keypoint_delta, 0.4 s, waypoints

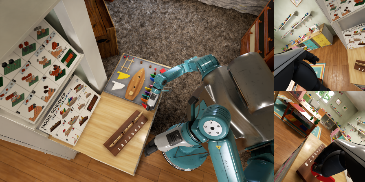R 96 1116 454, -8 99 -13, -51 -15 -85, 1, tips 15 39 124, 20 55 125, 5 55 125. L 89 603 111, 0 100 0, 94 0 33, 96, tips 15 12 123, 21 -106 124, 4 -106 125. Base. Camera 1273, 0 88 47, 100 0 0

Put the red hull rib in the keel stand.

R409496380497499495499500505t501514495i500491497m500494497 L500500500
